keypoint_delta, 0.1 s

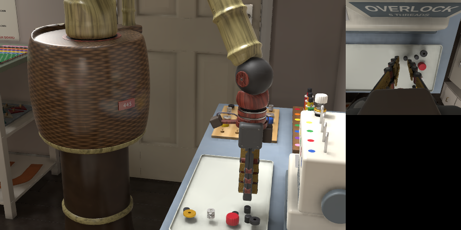R 175 545 995, 0 100 1, -18 1 -98, 25. Base. Camera 608, 0 34 94, 100 1 0

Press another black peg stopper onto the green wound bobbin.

R499509493501501497501501497 B500500500
